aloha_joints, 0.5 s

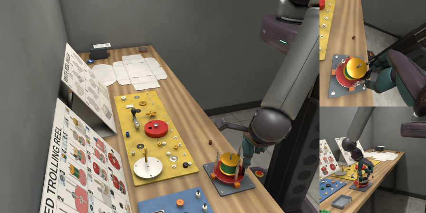R joints -66 75 -17 85 11 58 161, 312 266 87, 2 0 -100, -40 -92 -1, 18, tips 15 23 125, 15 70 125, 6 43 74, -10 40 66, -21 39 60. Torso joints 882. Base. Camera 629 773 614, -11 -84 -53, -99 15 -3
[-1.153, 1.306, -0.301, 1.483, 0.200, 1.017, 2.804, 0.19, 0.015, 0.023, 0.125, 0.015, 0.070, 0.125, 0.006, 0.043, 0.074, -0.010, 0.040, 0.066, -0.021, 0.039, 0.060, 0.882, 0.000, 0.000, 0.000]

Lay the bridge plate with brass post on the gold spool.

[-1.169, 1.200, -0.322, 1.551, 0.188, 1.057, 2.793, 0.18, 0.015, 0.023, 0.125, 0.014, 0.069, 0.125, 0.006, 0.043, 0.073, -0.010, 0.041, 0.066, -0.022, 0.039, 0.060, 0.882, 0.000, 0.000, 0.000]
